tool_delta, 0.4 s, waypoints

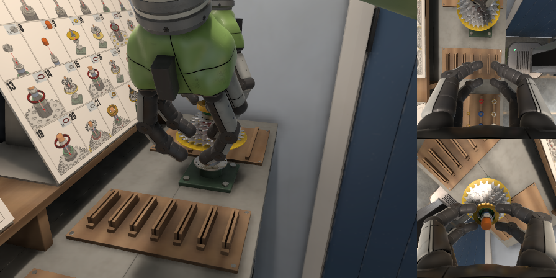R 8 175 519, 0 100 0, -61 0 79, 29, tips 19 -23 129, 18 22 130, -18 22 130, -18 -24 131. L -11 155 344, 11 91 41, 97 0 -25, 13, tips 19 15 147, 18 -14 147, -18 -14 147, -18 15 147. Base. Camera 300, 1 41 91, 100 -2 0

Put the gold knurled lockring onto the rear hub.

R499500502500500500485t500507496i500485492m500484492r500520490 L500500500500500500501t500500500i500500500m500500500r500500500 B500500500
